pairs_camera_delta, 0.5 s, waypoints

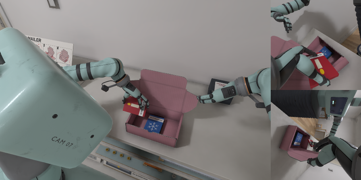R 268 28 650, -26 10 96, -92 27 -28, 34, tips 13 16 105, 17 63 106, 3 63 105. L -5 68 781, 3 75 66, -93 -22 29, 81, tips 13 11 102, 18 -78 107, 3 -100 102. Base. Camera 691, -3 -75 -67

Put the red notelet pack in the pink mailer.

R: position x=-1 y=+0 z=-1 thumb thumb_x=+0 thumb_y=+0 thumb_z=+0 middle middle_x=+0 middle_y=+0 middle_z=+0 | L: position x=+92 y=+25 z=-29 rotation rx=+0.1 ry=+0.0 rz=-0.6 grip=-8 thumb thumb_x=-2 thumb_y=-21 thumb_z=+3 index index_x=-1 index_y=-1 index_z=+0 middle middle_x=+2 middle_y=+21 middle_z=+4 | base forward=-1 left=+0 turn_left=+0.0
